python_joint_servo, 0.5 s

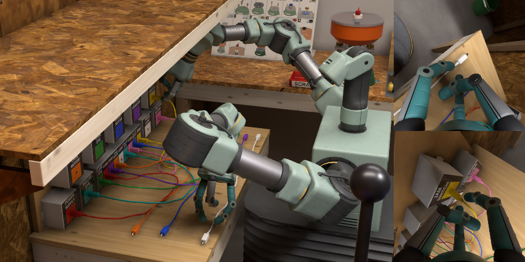R joints 129 41 -114 90 -108 84 21, 624 -261 138, 53 1 -85, -85 -3 -53, 29, tips 0 29 102, 17 10 146, -17 10 146. L joints 124 30 -106 134 -116 138 133, 322 242 43, 1 59 -81, 1 81 59, 29, tips 0 -28 102, 17 -10 146, -17 -10 146. Torso joints 46. Base. Camera -33 1433 846, 28 -86 -42, -95 -30 -1
right.servo_j([2.253, 0.711, -1.983, 1.564, -1.892, 1.461, 0.369])
right.gripper.move(0.029)
right.move_thumb(0.000, 0.029, 0.102)
right.move_index(0.017, 0.010, 0.146)
right.move_middle(-0.017, 0.010, 0.146)
left.servo_j([2.168, 0.520, -1.846, 2.340, -2.017, 2.408, 2.327])
left.gripper.move(0.029)
left.move_thumb(0.000, -0.028, 0.102)
left.move_index(0.017, -0.010, 0.146)
left.move_middle(-0.017, -0.010, 0.146)
torso.move(0.046)
base.move(0.000, 0.000, 0.000)

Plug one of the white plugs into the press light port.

right.servo_j([2.464, 0.700, -2.069, 1.890, -2.021, 1.725, 0.902])
right.move_thumb(0.000, 0.028, 0.102)
right.move_index(0.017, 0.010, 0.145)
left.servo_j([2.166, 0.520, -1.847, 2.341, -2.018, 2.407, 2.329])
